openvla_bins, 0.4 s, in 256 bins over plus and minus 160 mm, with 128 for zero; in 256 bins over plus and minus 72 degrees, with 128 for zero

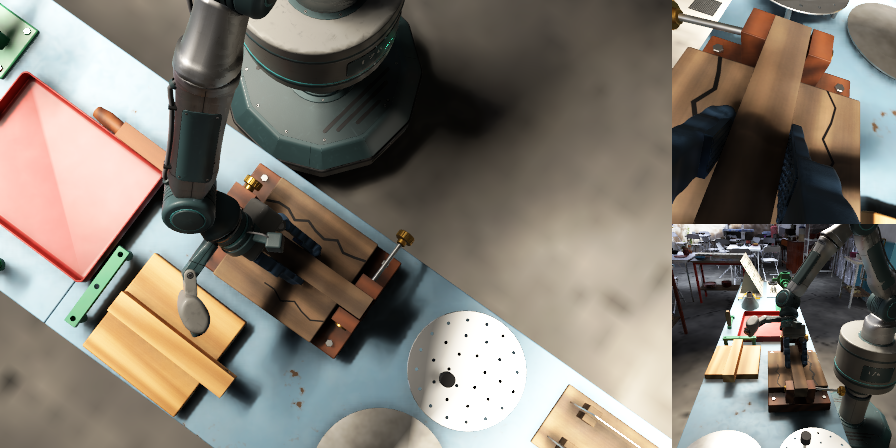R -67 81 1229, 56 47 68, -57 81 -9, 40. Base. Camera 1314, 0 -9 -100

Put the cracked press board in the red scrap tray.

128 127 108 128 128 128 56 128 128 128
